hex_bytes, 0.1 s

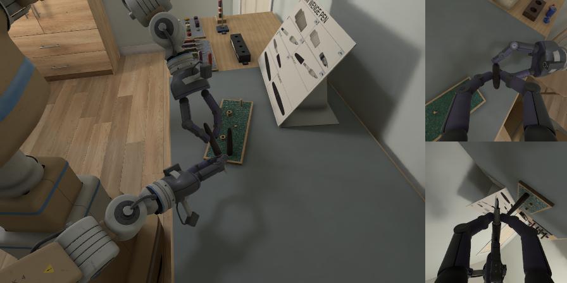R -5 446 367, 70 20 69, -62 64 45, 6, tips 0 -10 146, 0 12 145. L -25 402 406, 34 75 -57, -73 -17 -66, 9, tips 0 13 146, 0 -12 146. Base. Camera 560, -3 72 69, 100 5 0

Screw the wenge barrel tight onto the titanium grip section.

800800800800800800FFF800800800800800800800800800800800800FFF800800800800800800800800800
